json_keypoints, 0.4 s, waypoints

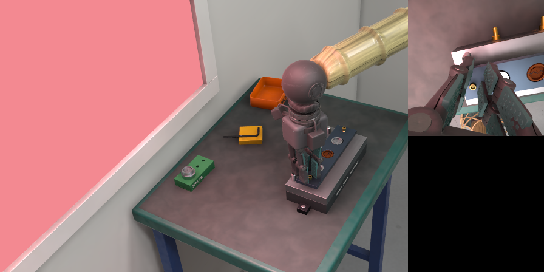R 696 85 887, 0 0 -100, -30 -95 0, 18. Camera 120 808 1746, 61 -48 -62, -69 -71 -13
{"arm": {"points": [696.1, 85.3, 1007.5, 702.2, 103.5, 887.5, 690.7, 67.5, 887.4]}}

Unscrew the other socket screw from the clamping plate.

{"arm": {"points": [687.9, 77.3, 1007.1, 705.3, 85.0, 887.1, 670.9, 69.5, 887.1]}}
